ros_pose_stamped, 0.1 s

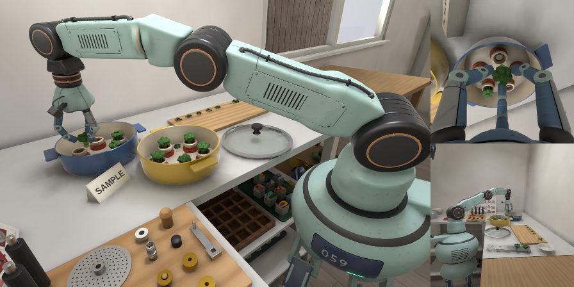R 218 -680 113, 0 -14 -99, 14 -98 14, 35, tips 0 -26 146, 22 13 146, -22 12 147. Base. Camera 481 -28 395, -71 -52 -48, -57 82 -4
pose: {position: {x: 0.2179, y: -0.6801, z: 0.1125}, orientation: {x: 0.995, y: 0.072, z: -0.006, w: 0.069}}
gripper: {position: 0.0350}
thumb: {thumb_x: 0.0000, thumb_y: -0.0258, thumb_z: 0.1461}
index: {index_x: 0.0220, index_y: 0.0128, index_z: 0.1465}
middle: {middle_x: -0.0219, middle_y: 0.0124, middle_z: 0.1466}
base: {forward: 0.0000, left: 0.0000, turn_left: 0.000}

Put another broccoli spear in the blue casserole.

pose: {position: {x: 0.2178, y: -0.6806, z: 0.1114}, orientation: {x: 0.995, y: 0.072, z: -0.006, w: 0.070}}
gripper: {position: 0.0201}
thumb: {thumb_x: 0.0000, thumb_y: -0.0205, thumb_z: 0.1444}
index: {index_x: 0.0155, index_y: 0.0091, index_z: 0.1438}
middle: {middle_x: -0.0152, middle_y: 0.0087, middle_z: 0.1443}
